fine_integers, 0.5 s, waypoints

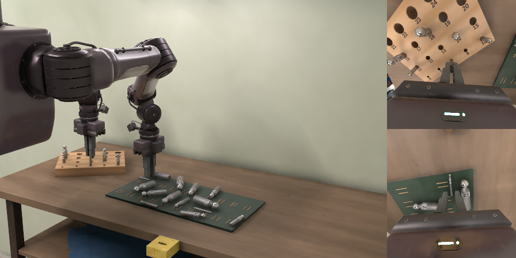R 581 -101 42, 1 0 -100, 99 -12 1, 16. L 548 130 81, 0 0 -100, -9 -100 0, 7. Base. Camera -659 -928 586, 85 45 -25, 47 -88 2
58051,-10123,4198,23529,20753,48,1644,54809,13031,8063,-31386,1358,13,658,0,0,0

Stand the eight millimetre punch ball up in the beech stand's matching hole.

58056,-10145,3033,23531,20747,44,1644,54758,13057,6779,-31388,1362,7,47,14,-13,-1
